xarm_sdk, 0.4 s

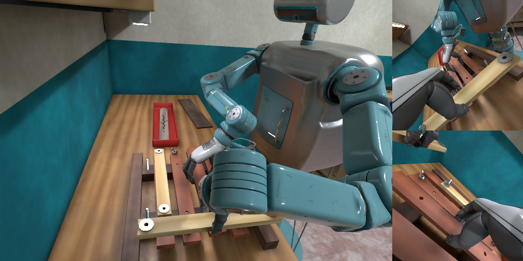R 444 161 71, 0 2 -100, 100 -4 0, 36, tips 16 23 124, 22 73 125, 5 74 125. L 483 371 149, 0 0 -100, 4 100 0, 30, tips 16 -23 124, 22 -68 126, 5 -69 126. Base. Camera 614 654 520, -24 -85 -47, -97 23 8
right.set_servo_cartesian([444.2, 160.8, 70.9, 179.8, -1.2, 88.0])
right.set_gripper_position(320)
right.move_thumb(15.6, 22.6, 124.3)
right.move_index(21.8, 73.4, 125.3)
right.move_middle(4.5, 74.0, 125.1)
left.set_servo_cartesian([483.4, 370.8, 149.5, 180.0, -0.2, 177.6])
left.set_gripper_position(268)
left.move_thumb(15.6, -23.2, 124.1)
left.move_index(21.7, -68.2, 125.8)
left.move_middle(4.6, -68.6, 125.5)
base.move(0.0, 0.0, 0.0)

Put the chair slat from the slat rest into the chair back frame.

right.set_servo_cartesian([443.4, 160.9, 64.8, 179.8, -1.2, 87.5])
right.set_gripper_position(191)
right.move_thumb(17.8, 48.5, 116.3)
right.move_index(20.9, 55.7, 121.1)
right.move_middle(4.7, 64.1, 122.2)
left.set_servo_cartesian([483.3, 370.7, 149.9, 180.0, -0.2, 177.6])
left.set_gripper_position(138)
left.move_thumb(18.1, -49.1, 116.1)
left.move_index(20.7, -52.0, 121.3)
left.move_middle(4.8, -59.5, 122.4)
base.move(0.2, 0.0, 0.0)
